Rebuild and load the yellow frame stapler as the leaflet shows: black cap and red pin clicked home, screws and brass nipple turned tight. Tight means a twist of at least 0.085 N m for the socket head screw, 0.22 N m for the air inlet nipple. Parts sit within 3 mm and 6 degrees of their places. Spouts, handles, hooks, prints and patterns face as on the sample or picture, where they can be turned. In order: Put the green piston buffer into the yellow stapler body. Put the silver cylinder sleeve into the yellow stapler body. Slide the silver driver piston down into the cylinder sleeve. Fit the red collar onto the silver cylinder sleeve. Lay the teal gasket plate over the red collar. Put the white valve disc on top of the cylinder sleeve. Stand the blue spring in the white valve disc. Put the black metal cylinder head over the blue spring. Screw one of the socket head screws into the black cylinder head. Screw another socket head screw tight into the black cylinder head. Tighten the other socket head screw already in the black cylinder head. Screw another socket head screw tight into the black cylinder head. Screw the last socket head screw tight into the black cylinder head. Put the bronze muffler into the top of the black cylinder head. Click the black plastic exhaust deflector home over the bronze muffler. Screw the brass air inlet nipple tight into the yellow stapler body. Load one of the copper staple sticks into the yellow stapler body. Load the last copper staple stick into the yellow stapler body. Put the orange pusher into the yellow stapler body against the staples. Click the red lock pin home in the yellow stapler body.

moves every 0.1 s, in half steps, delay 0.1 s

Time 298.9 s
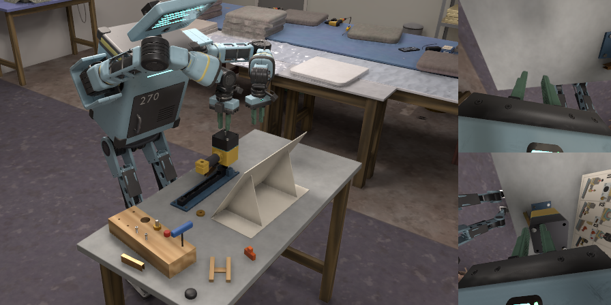C528 R497703695501600500586499449022e438615656 L533718741500600500418500442029e538660818

R494466489500484500500
R485472474500476500500
R476484455500470500500
R467498440500466500500
R461508429501464502500
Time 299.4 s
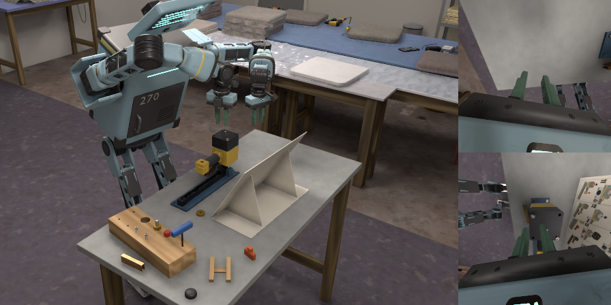C528 R494696689501600500593499465022e432612650 L533718741500600500418500442029e538660818

R459514423498464501500
R458518421498462501500e449510443
R458518421500462500500e447510447
R458518421500464500500
R457518420498464501500
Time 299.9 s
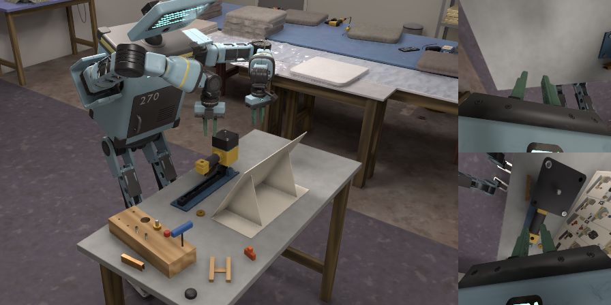C528 R483699668501600501600499499022e419615634 L533718741500600500418500442029e538660818

R457516420498462501500
R458516421500462500500
R458518421500464500500
R457518420498464501500
R457516420498462501500
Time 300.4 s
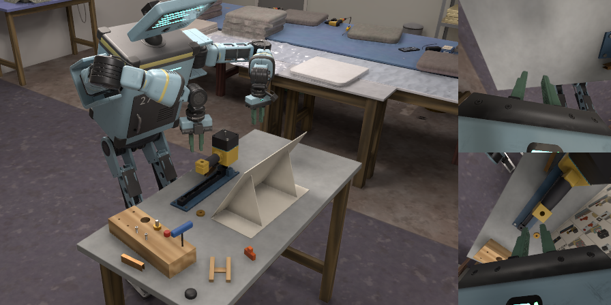C528 R472704647501600501594499533022e403621621 L533718741500600500418500442029e538660818

R458516421500462500500
R458516421500462500500e443520478
R458518421498462501500e452518484
R458518421498462501500e449524483
R456518423500464500500e451526485
